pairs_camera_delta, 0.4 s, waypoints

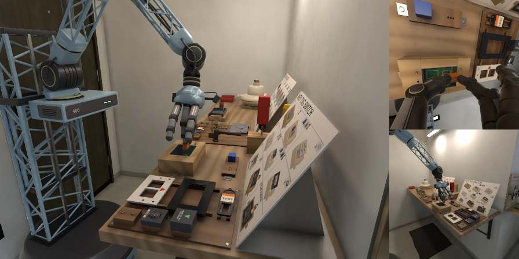R -24 27 849, -7 100 -4, -24 -6 -97, 12, tips 0 -18 176, 30 101 173, 0 17 179, -30 100 173. Base. Camera 384, -1 -95 -30

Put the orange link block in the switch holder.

position x=-15 y=+21 z=+12 rotation rx=-0.4 ry=-0.2 rz=+0.7 grip=-12 thumb thumb_x=+0 thumb_y=+3 thumb_z=-1 index index_x=+0 index_y=+0 index_z=+0 middle middle_x=+0 middle_y=-9 middle_z=-3 ring ring_x=+0 ring_y=+0 ring_z=+0 | base forward=+0 left=+0 turn_left=+0.0
